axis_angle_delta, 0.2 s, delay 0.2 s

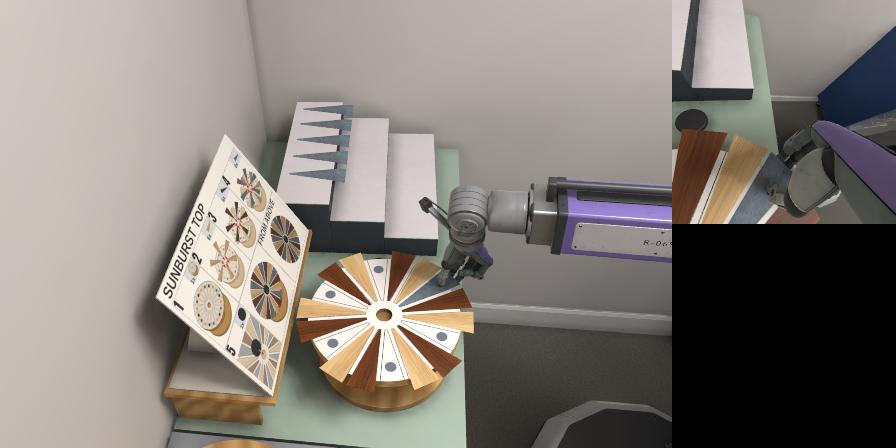R 562 -83 135, 35 25 -90, -60 -69 -42, 24, tips 15 27 122, 24 67 123, 6 66 123, -8 32 78, -18 32 70. Base. Camera 642 775 1109, 12 -71 -69, -99 -13 -4

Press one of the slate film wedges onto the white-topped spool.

position: -0.9 -1.1 3.7; rotation: 0.60 0.66 -0.46 5.7; gripper: 2.2; thumb: 0.0 0.2 0.0; index: 0.0 0.0 0.0; middle: 0.0 0.0 0.0; ring: 0.0 0.0 0.0; little: 0.1 0.0 0.0
base: 0.0 0.0 0.0
